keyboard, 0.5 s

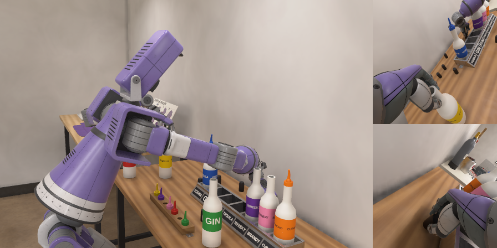R 349 664 1324, 0 100 1, 52 1 -85, 18, tips 15 27 124, 24 61 125, 7 61 125, -10 40 62. L -104 473 1775, 0 100 0, -100 0 6, 20, tips 15 -30 124, 23 -64 126, 6 -65 125, -10 -43 55. Base. Camera 703, 0 22 98, 100 -2 0

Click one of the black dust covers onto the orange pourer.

R> r8 x15 index 0 -1 0 middle 0 -1 0 ring 0 1 -3 L> x15
